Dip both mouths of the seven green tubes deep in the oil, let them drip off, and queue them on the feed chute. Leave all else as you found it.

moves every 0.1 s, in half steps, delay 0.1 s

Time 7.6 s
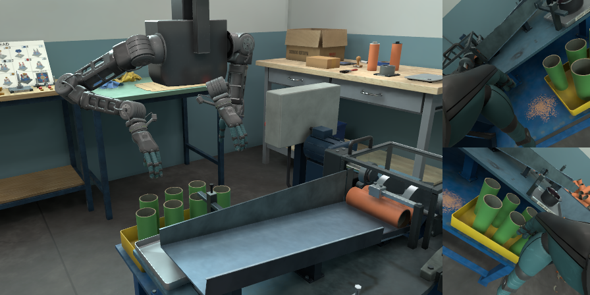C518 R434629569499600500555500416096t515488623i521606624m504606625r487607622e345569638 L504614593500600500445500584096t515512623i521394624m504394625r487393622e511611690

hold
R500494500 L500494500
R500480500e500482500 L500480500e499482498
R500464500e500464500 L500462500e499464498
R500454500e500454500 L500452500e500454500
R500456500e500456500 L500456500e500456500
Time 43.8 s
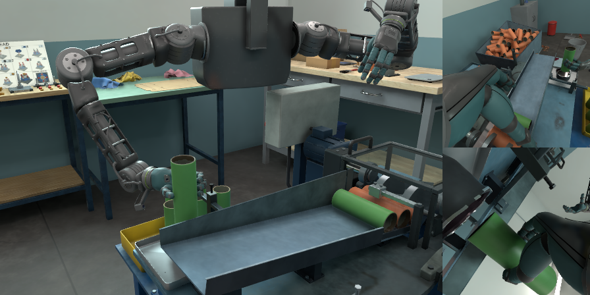C518 R476600459528480406596501529053t516512624i521579625m504580625r487580622e393535527 L597539517461591513522495597096t515512623i521394624m504394625r487393622e660534606

R500504500
R500522500498500501500
R502544499496500500500
R502560499
R500562500
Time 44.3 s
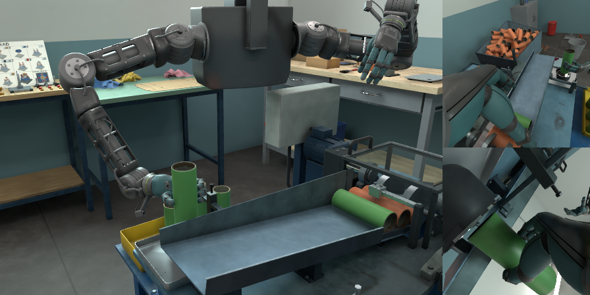C518 R476607458528478407596502529053t516512624i521579625m504580625r487580622e396540524 L597539517461591513522495598096t515512623i521394624m504394625r487393622e660534606

R498554501
R500544500
R500536500
R500530500
R500520500e513512489
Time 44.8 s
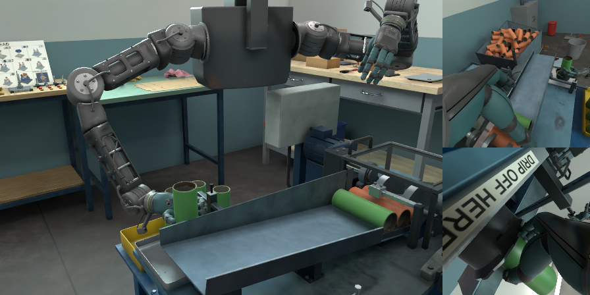C518 R476618459528478407596502528053t516512624i521579625m504580625r487580622e400547522 L597539517461591513522495597096t515512623i521394624m504394625r487393622e660534606

R500504500
R502476499
R500452500
R498434501
R499426498
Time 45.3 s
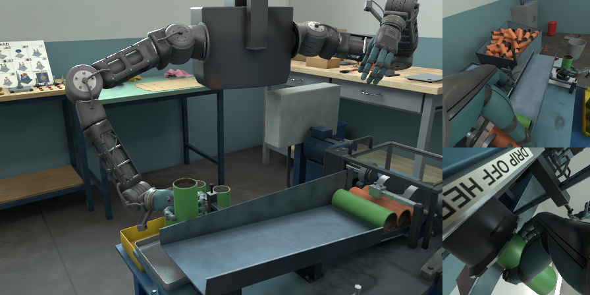C518 R476611459528478406596502528053t516512624i521579625m504580625r487580622e398543523 L597539517461591513522495597096t515512623i521394624m504394625r487393622e660534606

R499430498
R500444500499500498500
R500468500
hold
R502498499500500500500
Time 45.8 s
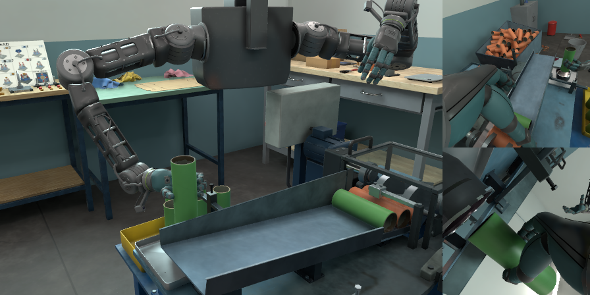C518 R476600459528478407596502528053t516512624i521579625m504580625r487580622e394536527 L597539517461591513522495598096t515512623i521394624m504394625r487393622e660534606

hold
hold
hold
hold
hold
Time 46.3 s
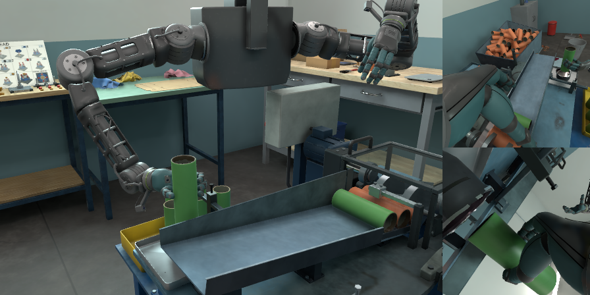C518 R476600459528478407596502528053t516512624i521579625m504580625r487580622e393536527 L597539517461591513522495598096t515512623i521394624m504394625r487393622e660534606

hold
hold
hold
hold
hold
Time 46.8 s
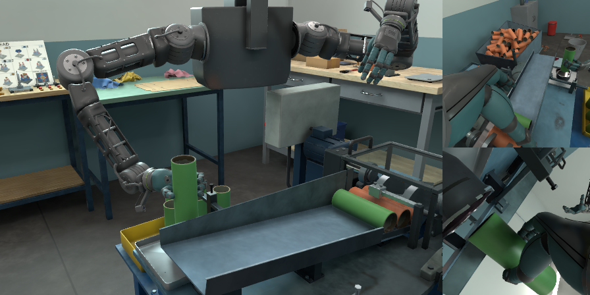C518 R476600459528478407596502528053t516512624i521579625m504580625r487580622e393536527 L597539517461591513522495597096t515512623i521394624m504394625r487393622e660534606

Rt499515499i501492499
hold
hold
hold
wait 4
R514488502508488498500
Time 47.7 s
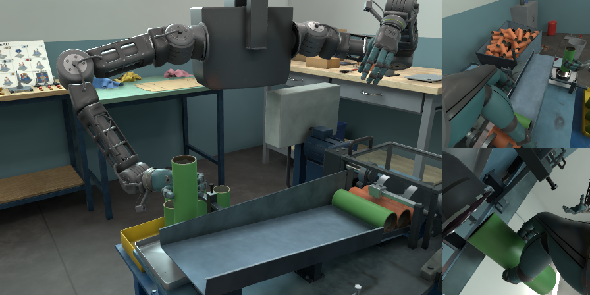C518 R476600459528478407596502528053t516512625i522579625m504580625r488580622e393536527 L597539517461591513522495597096t515512623i521394624m504394625r487393622e660534606

R531472505518474496500
R551456504528460493500
R566450503535452494500
R574448501538448496500
R580452500542448499500
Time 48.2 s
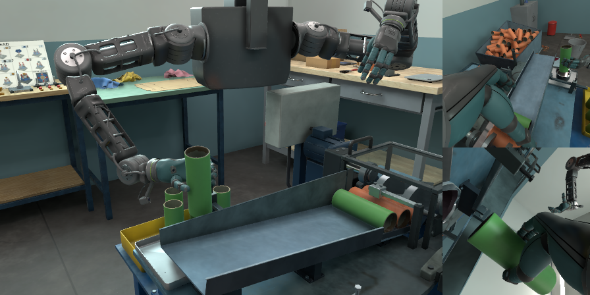C518 R487593460550492414586491551053t516512625i522579625m504580625r488580622e392531528 L597539517461591513522495597096t515512623i521394624m504394625r487393622e660534606

R590458497546448502500
R600464495547450508500e544508436
R611472489547454514500e560502419
R620482485546460522500
R625498482542470530500
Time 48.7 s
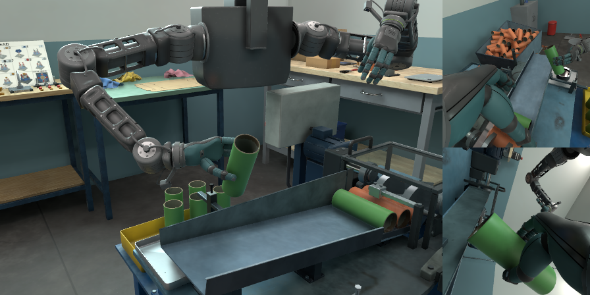C518 R512583460581523447558469575053t516512625i522579625m504580625r488580622e401532515 L597539517461591513522495598096t515512623i521394624m504394625r487393622e660534606

R626512480537478538500
R624522480533486544500e626464408
R623530481529490548500e639452420
R623534490528496551500t501516498i499493499m499496499e650452434 Le500500500
R623542504528502551500e657456451
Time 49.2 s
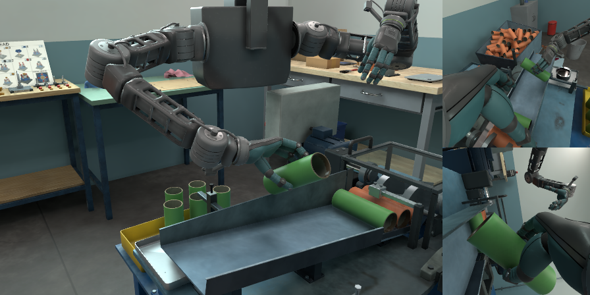C518 R545588456574562476555463575053t516512625i522579625m504580625r488580622e430526492 L597539517461591513522495597096t515512623i521394624m504394625r487393622e660534606

R612550527524510553500e653450471
R600554544520518553500e648450487
R579572555515522548500
R559582556512522538500
R535582543508516525500
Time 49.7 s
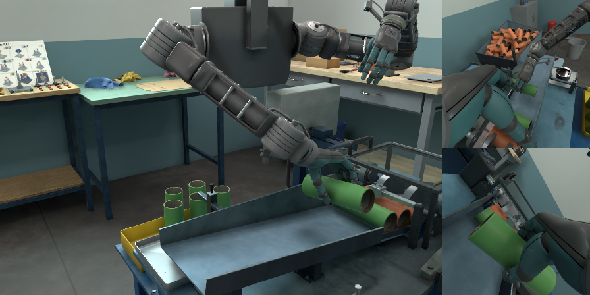C518 R571603464537592487576478561053t517512624i521580625m503580625r487580622e469515485 L597539517461591513522495597096t515512623i521394624m504394625r487393622e660534606

R519570524503508514500t499515498
R507554510501504506500e519538502
R503540505e500542500
R501532502e491538500
R501528502500500500500e496530502
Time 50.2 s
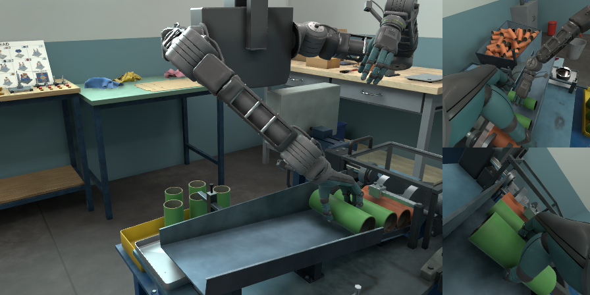C518 R576621471524596489583486554053t516512624i521580625m503580625r487580622e480524486 L597539517461591513522495597096t515512623i521394624m504394625r487393622e660535605

R501518502
hold
hold
hold
Rt499507500i500496500m500498500r500498500
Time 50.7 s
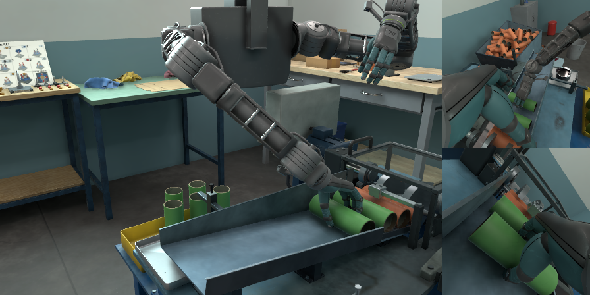C518 R577623471524596489583486554052t516513624i521580625m503580625r487580622e480526486 L597539517461591513522495597096t515512623i521394624m504394625r487393622e660534606

R498504501t500499500i500499500m500499500r500499500
R498502501t500498500i500502500m500502500r500502500
R497494499t500496500i500504500m500504500r500505500
R494468501502500499500t500491500i500511500m500511500r500511500
R487438502504502494500t500485500i500515500m500514500r500515500
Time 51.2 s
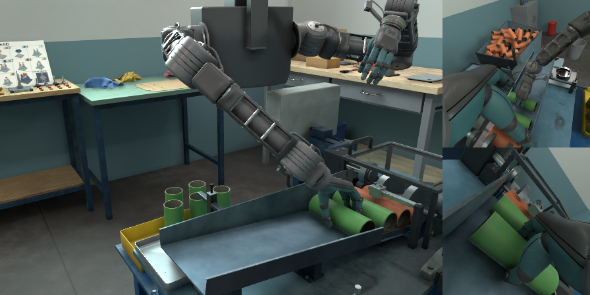C518 R576623471524596489583486554057t516510624i521582625m503582625r487582622e480526486 L597539517461591513522495597096t515512623i521394624m504394625r487393622e660534606

R466414508510504484500t500489500m501511500
R439404517519506475500t500495500i500506500
R412410526530508465500
R397424531537512457500
R385444537545516455500
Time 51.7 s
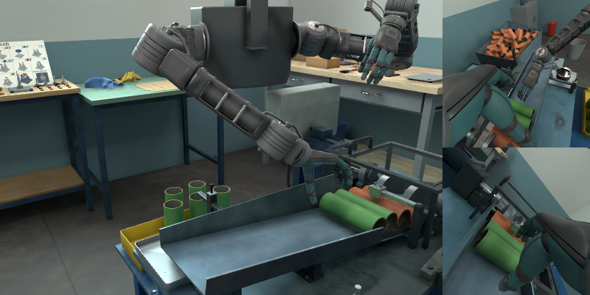C518 R565602474539592499581466548084t515497624i521596625m504596625r487597622e456519485 L597539517461591513522495598096t515512623i521394624m504394625r487393622e660534606

R378458538548516458500
R375472540554518464500
R372482539556520470500
R370496540558520478500
R368506541558518482500
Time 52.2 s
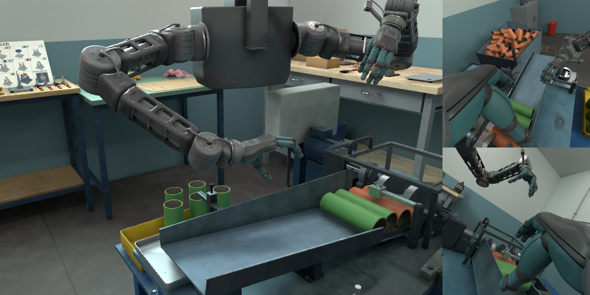C518 R535590484569568524568428512084t515497625i521596625m504596625r487597622e416532500 L597539517461591513522495598096t515512623i521394624m504394625r487393622e660534606

R370516540555516490500
R371522537553516494500
R373526537548514498500
R374532534543512501500
R375538531538508504500
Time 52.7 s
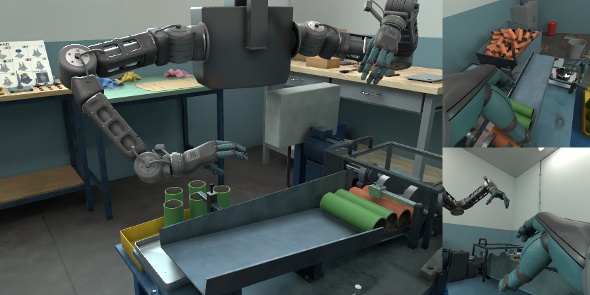C518 R498594495580545541559428463084t515497625i521596625m504596625r487597622e395531523 L597539517461591513522495598096t515512623i521394624m504394625r487393622e660534606

R377544530537508506500
R382552528537508506500
R386562528536506509500
R396576525537506511500
R405588525538506513500
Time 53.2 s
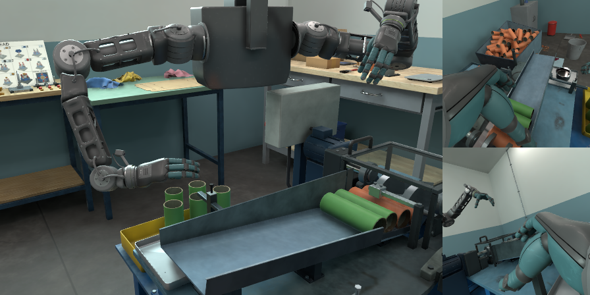C518 R470606502581536547559446440084t515497625i521596625m504596625r487597622e391530530 L597539517461591513522495598096t515512623i521394624m504394625r487393622e660534606

R419602522540506513500
R435610521541504515500
R453616517539504516500e538582474
R467616514537504515500
R481602512530504512500
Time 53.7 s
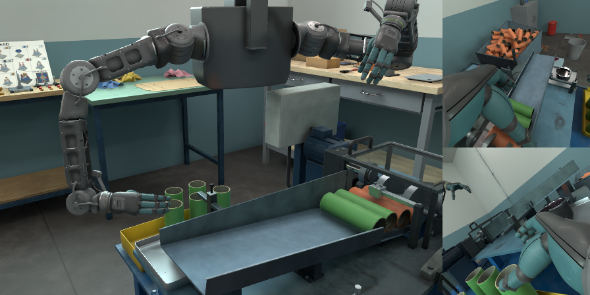C518 R449635508580526555560481422084t515497625i521596625m504596625r487597622e400548523 L597539517461591513522495598096t515512623i521394624m504394625r487393622e660534606

R493580508524502508500
R497562504517502507500
R499548503513502507500
R501528502
R501510502504500503500
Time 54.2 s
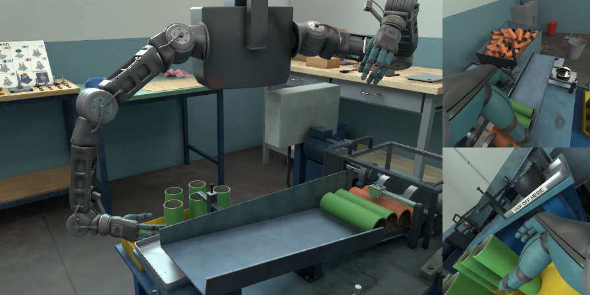C518 R447653510580521557558499419084t515497625i521596625m504596625r487597622e408562523 L597539517461591513522495597096t515512623i521394624m504394625r487393622e660534606

hold
hold
R521512505t500505500i500495500m500495500r500495500
R542524513
R555528522497500499500i500495500m500495500r500495500
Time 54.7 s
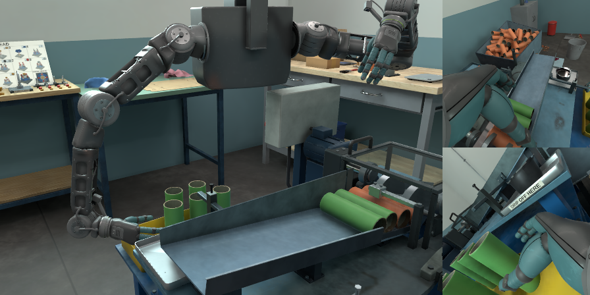C518 R448654511580521557558500419082t516498625i521595625m504595625r487596622e408563523 L597539517461591513522495597096t515512623i521394624m504394625r487393622e660534606

R553522525t499500500i500499500m500499500r500496500
R540514522t499505500i500497500m500498500
R527508518t499502500i500498500
R513504509t500505500i500497500
Rt501510500i500494500m500496500
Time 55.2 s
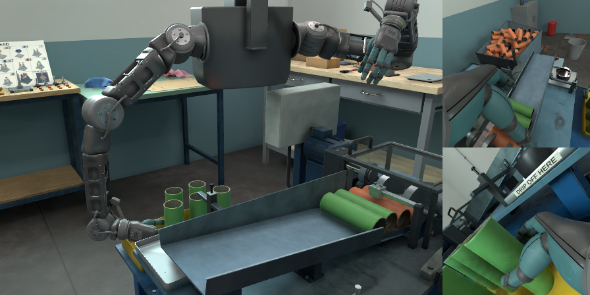C518 R460659516580521557558499419070t515504625i521589625m504590625r488590622e411566523 L597539517461591513522495597096t515512623i521394624m504394625r487393622e660534606

Rt500499500i500501500m500499500
R500500500t500497500i500502500m500501500
Rm500502500
Rt500510500i500488500m500489500r500489500
Rt500511500i500488500r500488500
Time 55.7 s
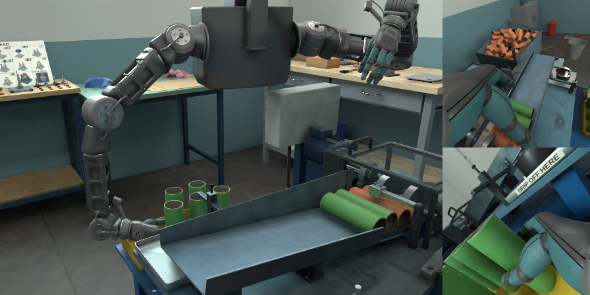C518 R460659516580521557558499419069t515505625i521589625m504589625r488589622e411565523 L597539517461591513522495597096t515512623i521394624m504394625r487393622e660534606

Ri500489500m500489500r500489500
Rt500500499i500500499m500501500r499500500
Rt500507499i500499499m500500499r500500499
Rt501514499i500496500
R500488500t501515499i500494500m500497499r500499500
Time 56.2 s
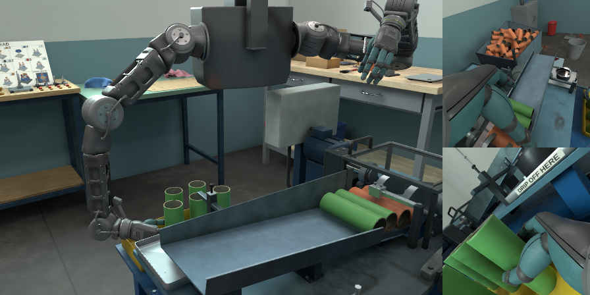C518 R460659516580521557558499419056t515510624i521581625m504582625r487581621e411565523 L597539517461591513522495597096t515512623i521394624m504394625r487393622e660534606

R500462500t500515499i500491500m500494500
R499428498500502500500i500490499e455426491
R499398494500504500500t500513498i500490499m500493499r500497500
R503382483497512499500t500514498
R507380470492520497500
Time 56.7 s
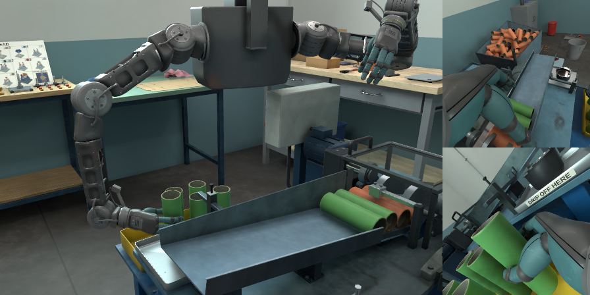C518 R461646516580522556557499418051t515513624i521579625m504580625r487581622e402552522 L597539517461591513522495598096t515512623i521394624m504394625r487393622e660534606

R511386454488532495500
R515394437487542496500
R515402423487550497500
R514408417493552499500
R515412414501550502500
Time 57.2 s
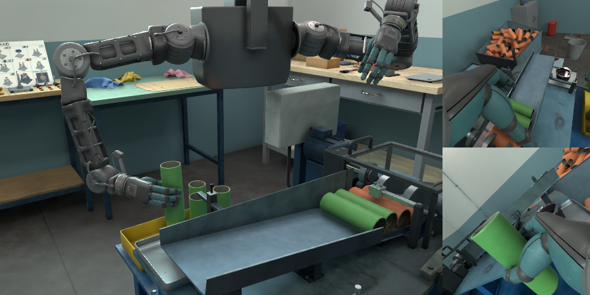C518 R464617501593524527530490405051t515513624i521579625m504580625r487580622e389529535 L597539517461591513522495598096t515512623i521394624m504394625r487393622e660534606

R515416410508546503500
R521428403513542503500
R531450395513536498500
R537474399509528496500
R537494412505520493500
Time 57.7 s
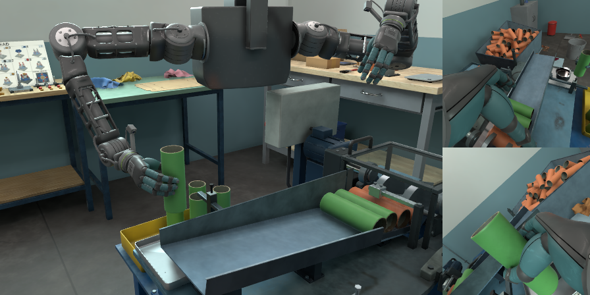C518 R470597473596525490490498401051t515513624i521579625m504580625r487580622e386520541 L597539517461591513522495598096t515512623i521394624m504394625r487393622e660534606

R530506429502514495500
R525512447500510496500
R517510462498508496500
R509506482499504498500
hold
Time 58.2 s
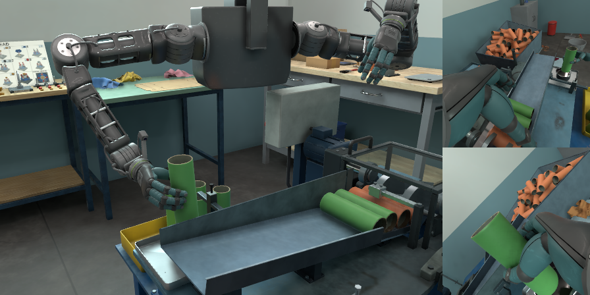C518 R477598458596520480480500402051t515513624i521579625m504580625r487580622e389527533 L597539517461591513522495597096t515512623i521394624m504394625r487393622e660534606

hold
hold
hold
R504518500498500505500
R507538501494500510500
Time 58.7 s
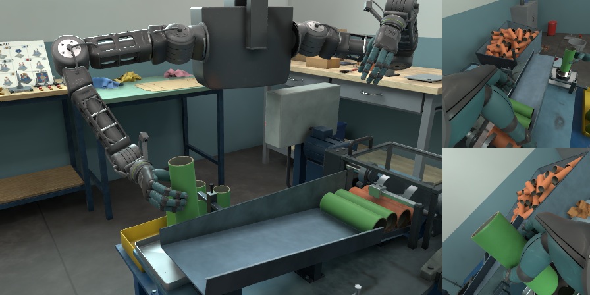C518 R477598458596521480480500402051t515513624i521579625m504580625r487580622e389527532 L597539517461591513522495597096t515512623i521394624m504394625r487393622e660534606

R505554502
R503560501
R500554500e521526470
R500544500
R500536500
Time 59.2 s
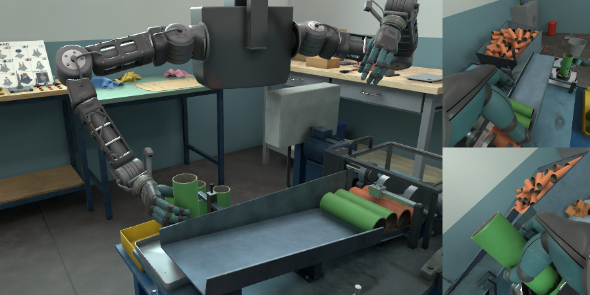C518 R478612458595524479480497402051t515513624i521579625m504580625r487580622e394534525 L597539517461591513522495597096t515512623i521394624m504394625r487393622e660534606

R498534501501500502500
R498520501
R500502500
R500476500
R499452498t499514498i499492499r501497500
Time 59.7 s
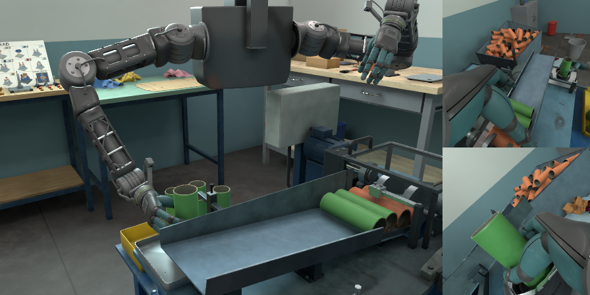C518 R478617458595525479480497402051t515513624i521579625m504580625r487580622e395536524 L597539517461591513522495597096t515512623i521394624m504394625r487393622e660534606

R500434500
R500426500
R502432499
R501444497
R500468500
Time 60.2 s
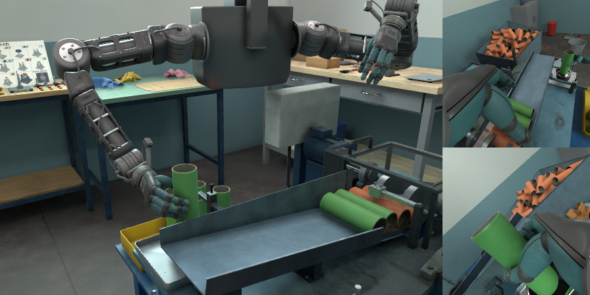C518 R478601459595525480480497402051t514513624i520578625m504580625r488580622e390528531 L597539517461591513522495597096t515512623i521394624m504394625r487393622e660534606

R500486500
hold
hold
hold
hold
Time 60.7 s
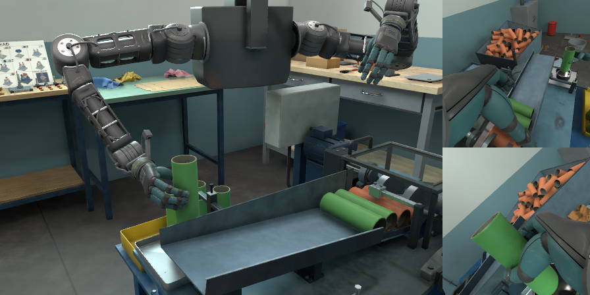C518 R478597458595525480480497402051t514513624i520578625m504580625r488580622e389526533 L597539517461591513522495598096t515512623i521394624m504394625r487393622e660534606

Rt501515498
R500500500496500502500
R501500502484498517500
R504500503469496536500
R506498504452496555500
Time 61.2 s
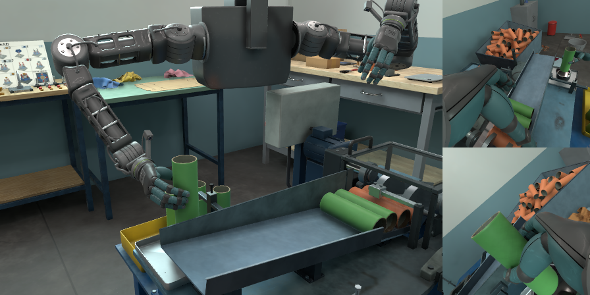C518 R478597459594528479481491402051t515513624i520578625m504580625r488580622e389526533 L597539517461591513522495597096t515512623i521394624m504394625r487393622e660534606

R507498505436494570500
R505500506427492577500
R506504508423492579500
R506506508423492579500
R507506505422492577500
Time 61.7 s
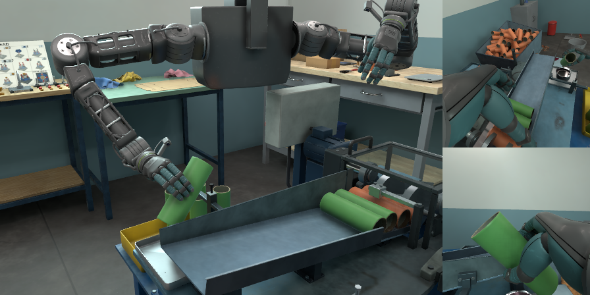C518 R478599459564561453513432428051t515513624i520578625m504580625r488580622e389526533 L597539517461591513522495597096t515512623i521394624m504394625r487393622e660534606

R504508504421492575500
R502510504419492576500
R502512504419492574500
R501512502418492572500
R500510500417492571500e513518478
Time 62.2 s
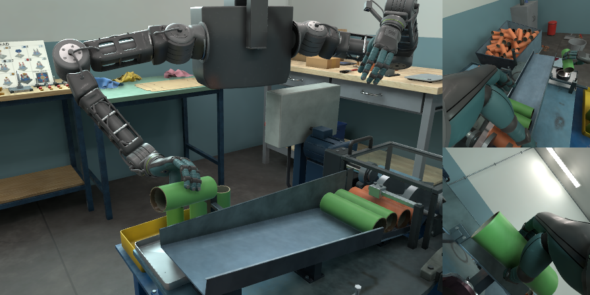C518 R478601459530544415568428486051t515513624i520578625m504580625r488580622e391531529 L597539517461591513522495597096t515512623i521394624m504394625r487393622e660534606

R496508497417492571500e515516477
R496506496416494569500
R494508496422494563500
R496506497436494550500
R497504495453496537500
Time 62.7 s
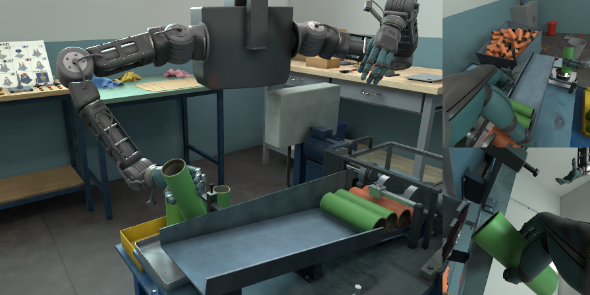C518 R477601458524495403595479524051t515513624i520579625m504580625r488580622e394534525 L597539517461591513522495597096t515512623i521394624m504394625r487393622e660534606

R498502496476498519500t499514499i500492499r500498499
R499500498492500506500
hold
hold
hold
